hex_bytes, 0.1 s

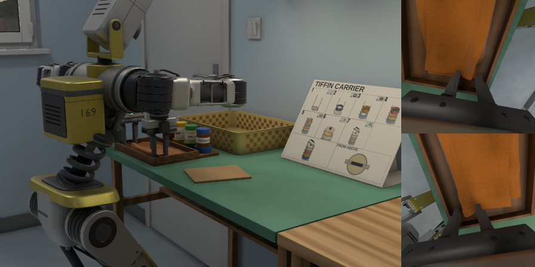R -141 413 1664, -1 100 2, 83 -1 56, 34. L -269 414 1852, 1 100 -1, -83 0 -55, 34. Base. Camera 446, 0 20 98, 100 1 0

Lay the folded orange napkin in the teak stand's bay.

8008007DA800800800B118008007DA800800800B1D800800800
